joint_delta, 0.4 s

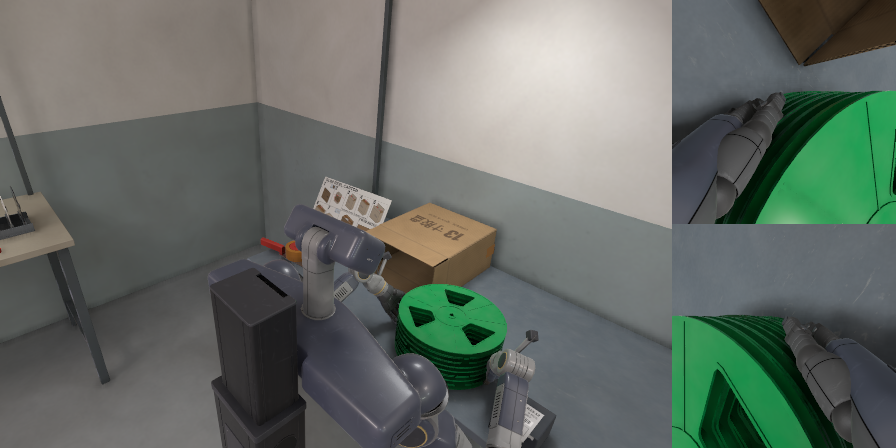R joints 52 45 -64 97 61 -69 111, 560 -114 99, 28 93 -25, 47 -36 -81, 30, tips 55 104 74, 26 143 97, 5 154 102, -17 145 98, -39 123 85. L joints 39 35 -41 96 52 -81 101, 561 116 100, 26 -93 -24, -48 -35 81, 30, tips 55 -104 74, 27 -144 97, 4 -154 101, -17 -145 97, -40 -123 85. Torso joints 401. Base. Camera -391 -502 996, 60 65 -46, 74 -67 2

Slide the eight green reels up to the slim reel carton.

R496493502498517507493485t500500500i500500500m501488512r498495505l500500500 L498495502498516503497485t499499500i500500500m500513512r496500500l500500500 B497503500
